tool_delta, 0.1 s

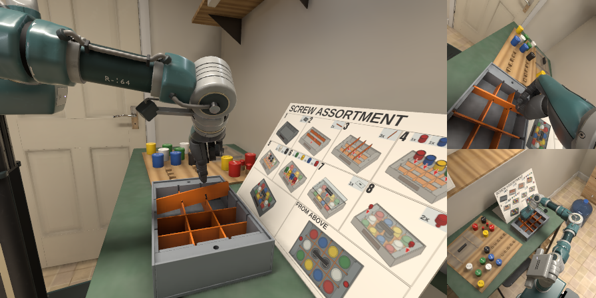R -42 179 456, 8 99 9, -25 -6 97, 0, tips 14 41 124, 17 52 125, 6 45 64, -10 42 57, -22 41 52. Base. Camera 1162, 1 25 97, 100 -3 0

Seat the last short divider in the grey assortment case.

R474501503501506500500t501503499i500497499m500499503r500500501l501499502
